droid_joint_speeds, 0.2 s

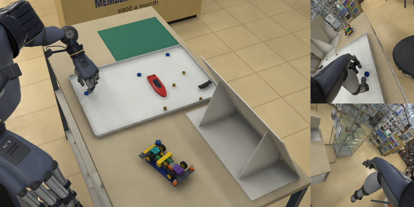R joints 112 52 -75 118 84 -97 65, 472 -189 468, 0 0 -100, 100 0 0, 96, tips 15 -12 123, 21 106 124, 4 106 125, -13 107 122, -28 104 102. L joints -61 7 57 116 89 -70 -80, 81 449 28, 0 0 -100, -91 42 0, 17, tips 17 -25 106, 17 -69 108, 6 -43 74, -10 -40 66, -22 -39 60. Torso joints 735. Base. Camera 789 -418 1010, -30 65 -70, 91 42 0

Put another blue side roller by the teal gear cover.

[0.00, 0.00, 0.00, 0.00, 0.00, 0.00, 0.00, 0.00, 0.000, 0.000, 0.000, 0.000, 0.000, 0.000, 0.000, 0.000, 0.000, 0.000, 0.000, 0.000, 0.000, 0.000, 0.000, 0.03, -0.01, -0.05, -0.05, -0.03, 0.03, -0.03, 0.83, 0.000, 0.000, 0.000, 0.000, 0.000, 0.000, 0.000, 0.000, 0.000, 0.000, 0.000, 0.000, 0.000, 0.000, 0.000, 0.000, 0.000, 0.000, 0.00]
